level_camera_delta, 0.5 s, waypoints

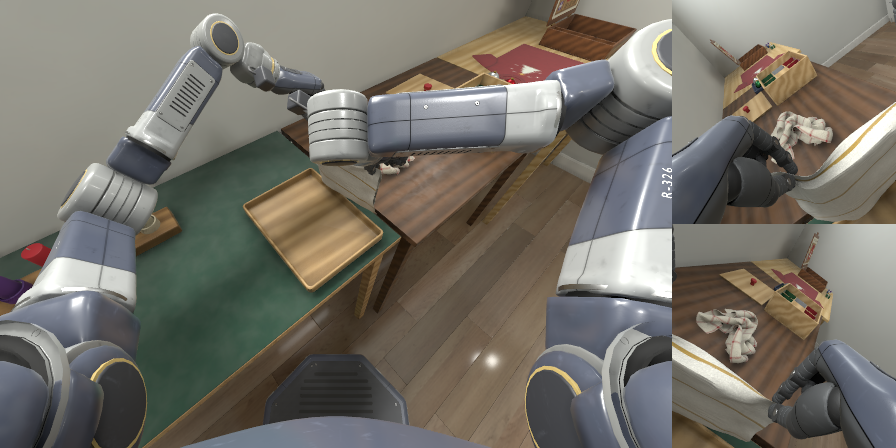R 79 343 381, 6 97 23, 66 -21 72, 0, tips 16 37 125, 17 50 125, 7 45 63, -10 43 56, -22 42 51. L -44 344 527, 24 97 3, -83 21 -52, 0, tips 14 -44 124, 22 -55 126, 6 -45 63, -10 -43 56, -22 -42 51. Base. Head 0 55. Camera 556, 0 82 57, 100 0 0

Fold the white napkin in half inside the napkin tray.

R457567463494499505500t501523491i503480490m500500500r500500500l501499501 L456567465496501506500t504481492i498518492m500500501r500500500l501501501 B500500500
